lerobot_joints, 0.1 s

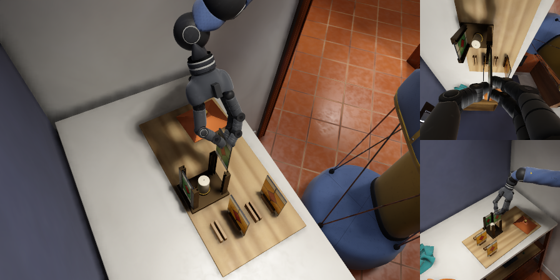R joints 122 9 -121 79 -33 61 -25, 793 197 271, -34 47 -82, -84 -54 4, 0, tips 0 -12 176, 15 10 178, -15 9 178. Torso joints 599. Base. Camera 849 629 960, -3 -52 -85, -100 -4 5
{"j1.pos": 121.7, "j2.pos": 8.9, "j3.pos": -121.2, "j4.pos": 79.0, "j5.pos": -32.7, "j6.pos": 60.8, "j7.pos": -25.2, "grip.pos": 0, "thumb_x.pos": 0.0, "thumb_y.pos": -11.8, "thumb_z.pos": 176.2, "index_x.pos": 15.2, "index_y.pos": 9.7, "index_z.pos": 177.7, "middle_x.pos": -15.2, "middle_y.pos": 8.7, "middle_z.pos": 178.3, "t1.pos": 599.0, "forward.pos": 0.0, "left.pos": 0.0, "turn_left.pos": 0.0}

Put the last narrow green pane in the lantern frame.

{"j1.pos": 121.7, "j2.pos": 8.9, "j3.pos": -121.4, "j4.pos": 79.0, "j5.pos": -32.4, "j6.pos": 60.7, "j7.pos": -25.8, "grip.pos": 0, "thumb_x.pos": 0.0, "thumb_y.pos": 2.9, "thumb_z.pos": 169.3, "index_x.pos": 15.2, "index_y.pos": -1.3, "index_z.pos": 172.9, "middle_x.pos": -15.2, "middle_y.pos": -4.8, "middle_z.pos": 172.2, "t1.pos": 599.0, "forward.pos": 0.0, "left.pos": 0.0, "turn_left.pos": 0.0}
